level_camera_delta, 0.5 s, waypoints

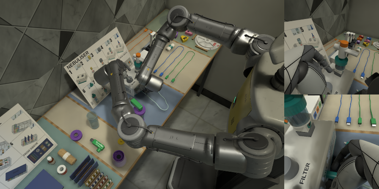R 5 1059 805, -65 76 7, 58 42 70, 16, tips 16 28 122, 18 73 123, 7 47 72, -11 44 65. L -47 908 804, 60 78 16, 22 4 -98, 38, tips 13 -14 134, 15 -88 136, 7 -47 80, -11 -44 72. Base. Camera 1915, 2 81 59, 100 -2 0

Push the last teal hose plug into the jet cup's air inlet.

R530474504504504498501t500499500i500502501m500500507r500499506 L527413544497509499500t500500500i500500500m500500501r500500501 B500500500
